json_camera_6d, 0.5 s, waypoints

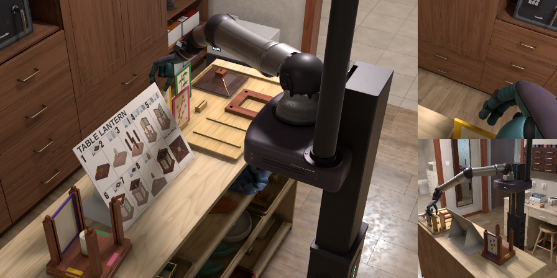R -175 -191 2138, -20 94 26, -87 -29 39, 28, tips 15 25 124, 24 68 125, 6 68 125, -10 40 66, -21 39 59. Base. Camera 2148, 0 -80 -60
{"arm": {"position": [-0.175, -0.191, 2.138], "rotation": [-0.442, 0.153, -0.884, -0.875, -0.291, 0.387], "gripper": 0.028, "thumb": [0.015, 0.025, 0.124], "index": [0.024, 0.068, 0.125], "middle": [0.006, 0.068, 0.125], "ring": [-0.010, 0.040, 0.066], "little": [-0.021, 0.039, 0.059]}, "base": [0.000, 0.000, 0.000]}

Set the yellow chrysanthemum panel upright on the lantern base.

{"arm": {"position": [-0.177, -0.178, 2.144], "rotation": [-0.443, 0.154, -0.883, -0.874, -0.294, 0.386], "gripper": 0.026, "thumb": [0.015, 0.028, 0.124], "index": [0.024, 0.066, 0.125], "middle": [0.006, 0.066, 0.125], "ring": [-0.010, 0.040, 0.066], "little": [-0.021, 0.039, 0.059]}, "base": [0.000, -0.001, 0.000]}
